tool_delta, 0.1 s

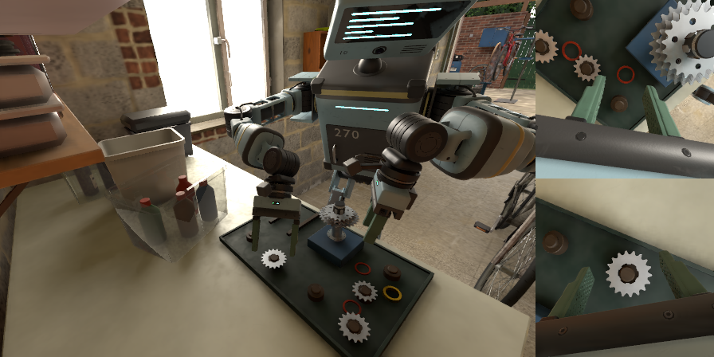R -6 421 443, -13 81 -57, -98 0 22, 80. L 200 347 412, -22 98 3, 31 4 95, 47. Base. Camera 480, -2 46 89, 100 5 0

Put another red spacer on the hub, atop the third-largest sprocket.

R500500500 L493503539495496517500 B500500500
